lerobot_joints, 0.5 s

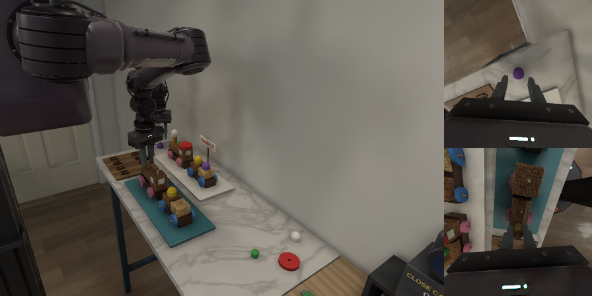R joints 85 -16 -116 82 -65 -2 83, 331 138 100, 0 0 -100, -96 -26 0, 18. L joints 86 53 -125 74 -52 7 -4, 495 413 59, 0 1 -100, 88 -48 0, 41. Torso joints 860. Base. Camera 10 -756 604, 53 73 -43, 82 -57 4
{"right_j1.pos": 84.7, "right_j2.pos": -16.3, "right_j3.pos": -116.0, "right_j4.pos": 81.5, "right_j5.pos": -64.9, "right_j6.pos": -1.9, "right_j7.pos": 83.4, "right_grip.pos": 16, "left_j1.pos": 86.0, "left_j2.pos": 52.7, "left_j3.pos": -125.4, "left_j4.pos": 73.8, "left_j5.pos": -52.0, "left_j6.pos": 7.1, "left_j7.pos": -4.5, "left_grip.pos": 38, "t1.pos": 860.3, "forward.pos": 0.0, "left.pos": 0.0, "turn_left.pos": 0.0}

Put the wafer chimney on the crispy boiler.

{"right_j1.pos": 83.8, "right_j2.pos": -16.2, "right_j3.pos": -115.4, "right_j4.pos": 80.9, "right_j5.pos": -65.6, "right_j6.pos": -2.5, "right_j7.pos": 82.6, "right_grip.pos": 29, "left_j1.pos": 84.4, "left_j2.pos": 51.5, "left_j3.pos": -125.4, "left_j4.pos": 71.7, "left_j5.pos": -50.9, "left_j6.pos": 8.0, "left_j7.pos": -5.2, "left_grip.pos": 35, "t1.pos": 860.4, "forward.pos": 0.0, "left.pos": -0.2, "turn_left.pos": 0.0}
